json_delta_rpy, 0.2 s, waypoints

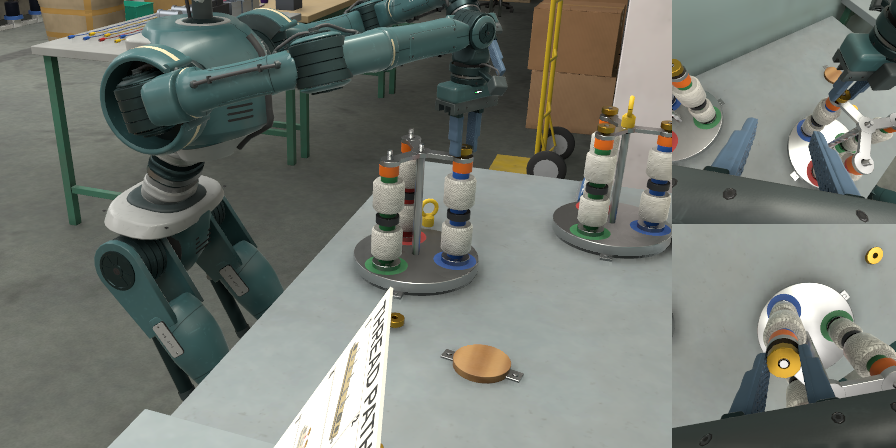R 527 37 257, 0 0 -100, -52 -85 0, 31. L 523 226 356, 47 -57 -67, -77 -64 0, 55. Base. Camera 773 -1268 698, -32 85 -41, 94 35 0

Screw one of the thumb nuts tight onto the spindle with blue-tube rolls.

{"right": {"position": {"x": 0.3, "y": -1.0, "z": 0.1}, "rotation": {"roll": 0.0, "pitch": 0.0, "yaw": -26.7}, "grip": 0.00}, "left": {"position": {"x": 0.1, "y": -0.2, "z": 0.0}}, "base": {"forward": -0.2, "left": 0.1, "turn_left": 0.0}}
